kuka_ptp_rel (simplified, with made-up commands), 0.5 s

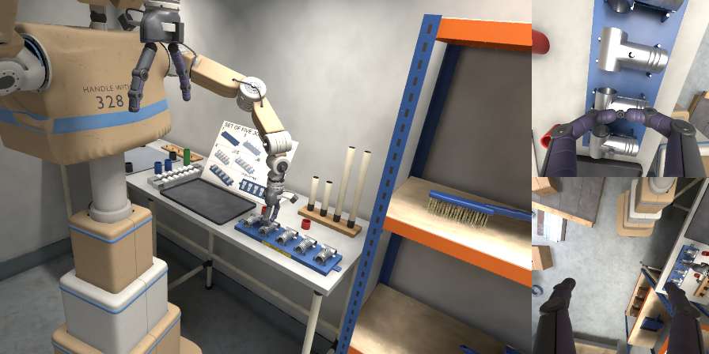R joints 149 12 -121 86 -84 58 61, 364 -188 541, 0 0 -100, 0 100 0, 126, tips 0 -74 146, 0 74 147. L joints 77 19 -126 56 -49 9 -136, 444 292 48, 0 0 -100, -1 -100 0, 10, tips 0 15 129, 0 -12 129. Torso joints 697. Base. Camera 773 -701 670, -32 86 -39, 92 39 10

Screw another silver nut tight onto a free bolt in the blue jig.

L: PTP_REL {A1 -6.10, A2 2.21, A3 17.83, A4 -4.41, A5 -9.77, A6 -9.14, A7 47.73}
L: GRIP(16.6)
L: SET_index({index_x 0.0, index_y -1.4, index_z 0.5})
